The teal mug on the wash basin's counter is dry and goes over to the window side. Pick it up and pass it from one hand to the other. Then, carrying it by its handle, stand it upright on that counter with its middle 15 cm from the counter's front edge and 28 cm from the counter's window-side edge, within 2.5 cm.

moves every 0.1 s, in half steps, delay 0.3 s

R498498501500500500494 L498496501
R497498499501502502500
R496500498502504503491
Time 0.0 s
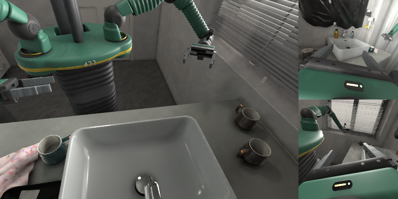C543 R419588357591507541541464416110e354512362 L559590408460507408409508540110e527536488

R495504492502508506500
R496508486503514512494
R494512480505518518500
R491514475505522523495
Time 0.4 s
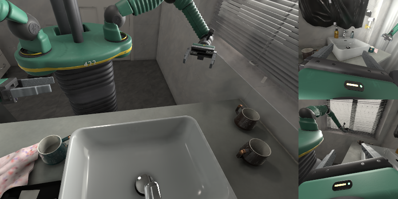C543 R419589356592509538539466415098e354511363 L559590408460507408409508540110e527536488

R490516473506526525500
R491518470507528526494
R491518470507528526500
R491518470507528526495
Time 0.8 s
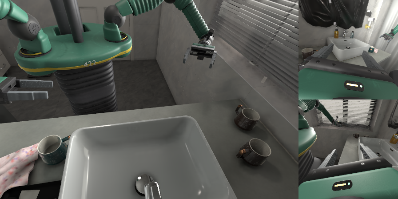C543 R417592351594522524530475408087e355506368 L559590408460507408409508540110e527536488

R489518471507526526500
R487518473507526526493
R487516473506528527500
R489516471506528527495
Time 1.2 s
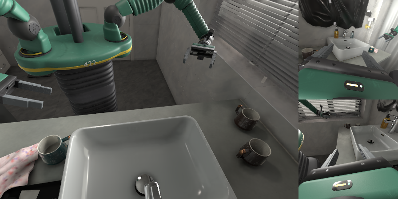C543 R416596344592539507515484402076e359500374 L559590408460507408409508540110e527536488

R487518473507526526500
R487518473507526526494
R484518472507528526500
R484518472507528526495
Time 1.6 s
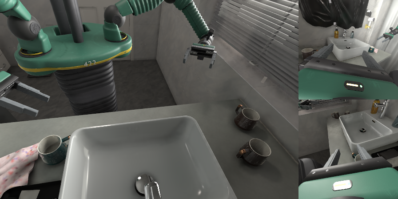C543 R414600338582556493498491400064e364495382 L559590408460507408409508540110e527536488

R483516473506526527500
R484516475506526527494
R484516475507528526500
R484516475507528526500
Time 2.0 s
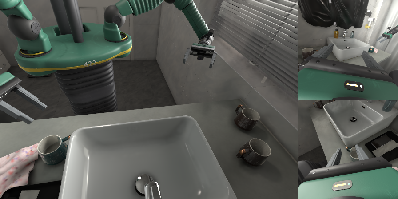C543 R411605332567571481480494402053e368491388 L559590408460507408409508540110e527536488

R484518475506526525500
R487520475506524525500
R494528475504520521500 L496496500
R501538476502516515500
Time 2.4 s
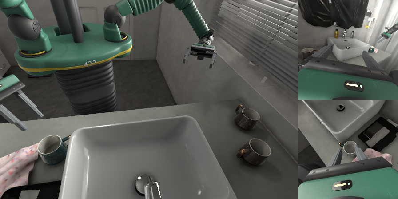C543 R409609327549583474462493408047e372490392 L559590408460507408409508540110e527536488

R508544479501510509500
R510542482500506504500
R508532490
R504518495
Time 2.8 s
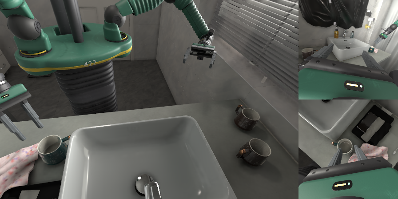C543 R409617321535589471453491412047e376492386 L559590408460507408409508540110e527536488

R502506499
R499500498
hold
hold
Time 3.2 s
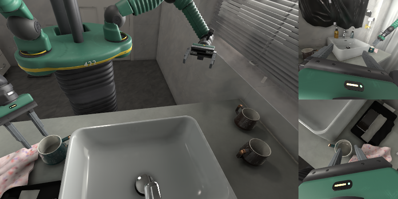C543 R411622320534589471452490413047e376495380 L558590408460507408409508540110e527536488

hold
hold
R497498502
R495496503
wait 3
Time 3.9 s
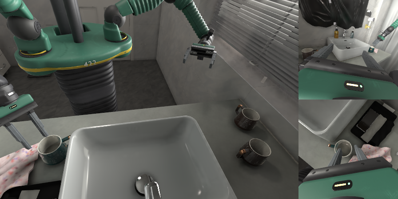C543 R411622320534589471452490413047e376495380 L559590408460507408409508540110e527536488

R495506496500500500497
R493518493500500500493
R493536485
R499548479500500500490
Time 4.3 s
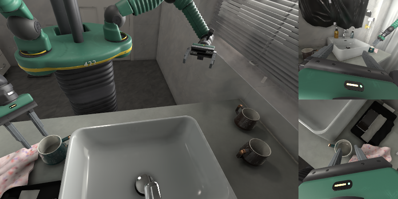C543 R410622320534589471452490413047e375495380 L559590408460507408409508540110e527536488

R506552480
R513550482e477542446
R511538488e493534459
R508524490e511522476
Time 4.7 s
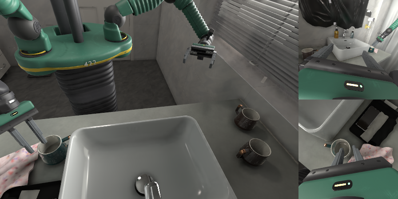C543 R410631316534590471452491413030e372502369 L558590408460507408409508540110e527536488

R504510495e515510490
Re510504496
hold
hold
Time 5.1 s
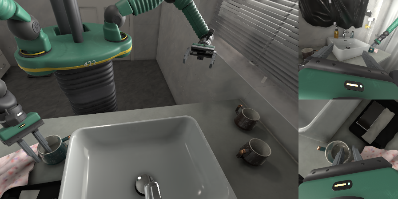C543 R413639314534590472452491413030e372507363 L558590408460507408409508540110e527536488

R497498499
R497498499500500500470
R498498501
hold
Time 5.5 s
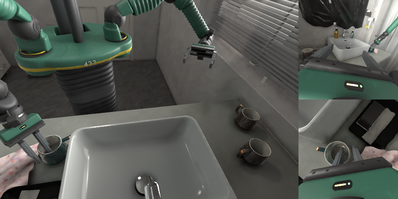C543 R413639314534590471452490413030e373507363 L558590408460507408409508540110e527536488

hold
hold
hold
R498492501
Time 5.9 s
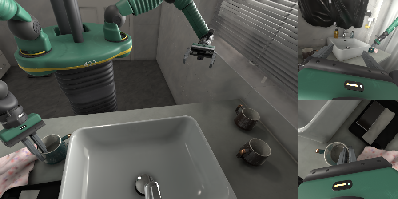C543 R413639314534590471452490413009e373507363 L559590408460507408409508540110e527536488

R498484501
R497470502e474488514
R499460506e496476527
R503452519500498500500e521466541
R509452537502494499500e531462549
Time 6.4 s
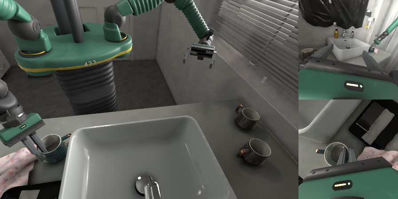C543 R413637313534590471452490413008e370506365 L559590408460507408409508540110e527536488

R518458557502490499500e521464551
R526468578500488500500e505470549 L497498502500500500492
R533478593500486500500e495474544 L493498500502500499500
R538484597502484499500e498480537 L487498499505498497490
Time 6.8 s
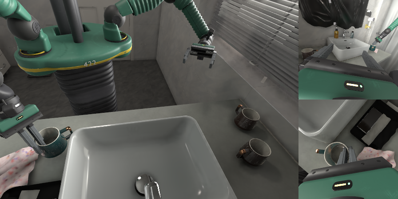C543 R414627318535590472454490412008e373498375 L559590408460507408409508540110e527536488

R550490589502482499500e517486530 L476502496511498495500
R565494575502482499500 L464508492518496495490
R583496559502482499500 L450514489526494493500
R597498545502482499500 L440516488532494491490
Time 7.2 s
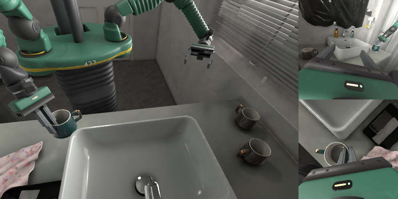C543 R422623336537590475464489407008e374493384 L557591408461510408408508539092e526532488

R605498535501480497500 L433518488537494491500
R606498529501480497500 L431518489538492490490
R608496528501480497500e520534447 L430518490538492490500
R609494525501480497500e523540443 L430518490538494490490
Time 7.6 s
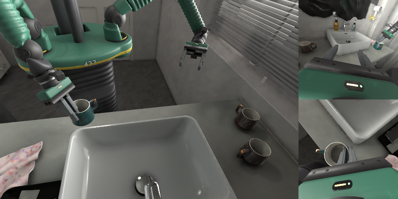C543 R441622348539590481476490403008e382494383 L547595405466529411407505537072e517516485

R610494527501480497500 L431518489538494490500
R610494527502482499500 L432518491538494490494
R610494527502482499500 L432518494538494490500
R610494527501480497500 L434520493537492491500
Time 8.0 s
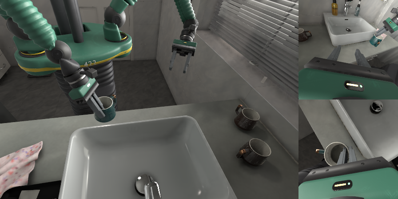C543 R464623353542590487491490401008e388502372 L533599403474555420405502532052e502500476

R609494525501480497500 L442526487531494492500
R606494525501482497500 L450532482525496494500
R596494524501484497500 L464538478517498496500
R581494519501486497500 L476536477511498498500
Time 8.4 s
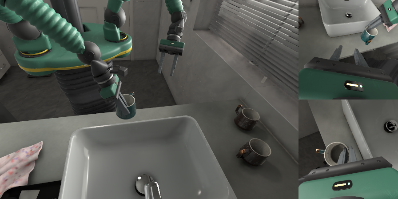C543 R488623359543590493505490401008e399514363 L519604400483576437404501526046e487491467

R555494512501490497500 L485528481
R533494507501494497500 L491518487
R512494504 L494508494
hold
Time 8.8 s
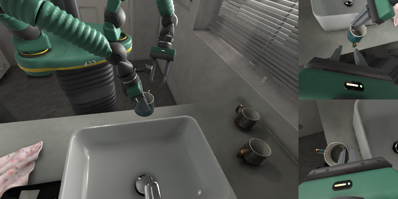C543 R507623364543590498516491402008e409525360 L513613396486582445403500525046e489493463

L496496500
hold
R497494499
hold
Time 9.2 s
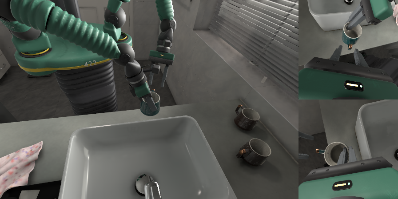C543 R511623364544590499518490402008e410526360 L512615394486582445403500525046e491493463

L497496502
L495494503
hold
L496494500
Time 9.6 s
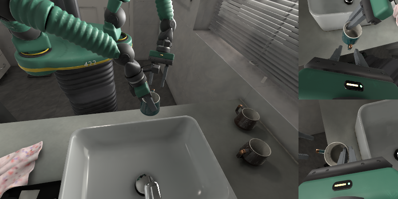C543 R510623364544590499518490402008e410526360 L512615394486583445403500525046e491493463

hold
L498496501
hold
L497500499500500500494
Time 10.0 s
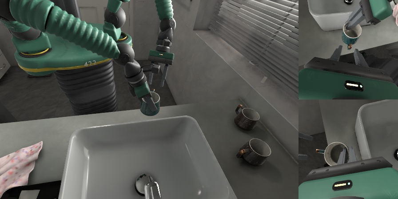C543 R510622364544590499518490402008e410526360 L512614394486582445403500525046e490493463

L493506497500498500500
L491516489499496498489
L487530480499492498500
L485538476502492499496
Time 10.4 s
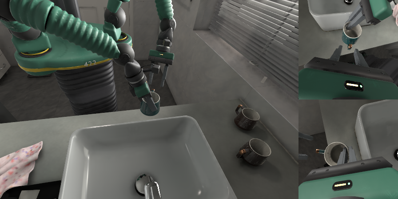C543 R510622364544590499518490402008e410526360 L512615394486582445403500525040e491494463

L486538478502492499500
L488530481e554536513
L491518489e540528515
L494506494
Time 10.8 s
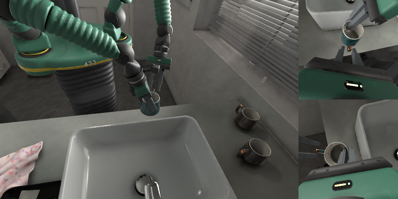C543 R510622364544590499518490402008e410526360 L510622390489583445402500520029e500499462

L496500498
hold
hold
L497496502500498500471
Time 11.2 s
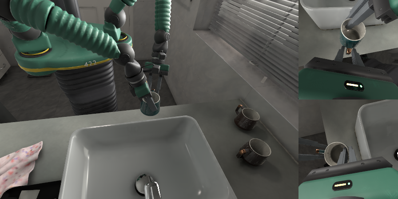C543 R511622364544590499518490402008e410526360 L509626387490583445402500518029e505503465

hold
hold
hold
hold
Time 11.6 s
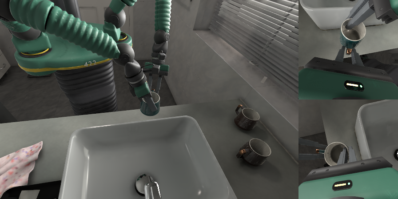C543 R511622364544590499518490402008e410526360 L509626387490583445402500518014e505503465

hold
R497498502500500500532
hold
hold
hold
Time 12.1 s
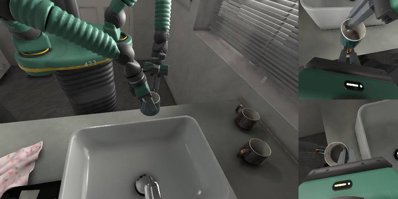C543 R511623364544590499518490402011e410526360 L509626387490583445402500518013e505503465

hold
hold
R496492500
R491482501
R482464502
